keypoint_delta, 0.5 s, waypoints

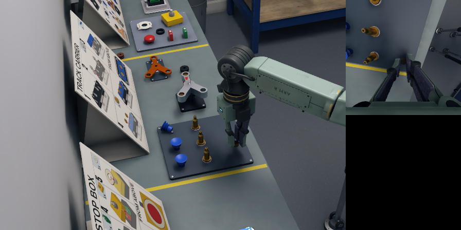R 96 876 891, 0 100 0, 93 0 38, 13. Camera 923, -5 66 75, 100 8 0

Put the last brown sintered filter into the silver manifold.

R437432662512501505489501496
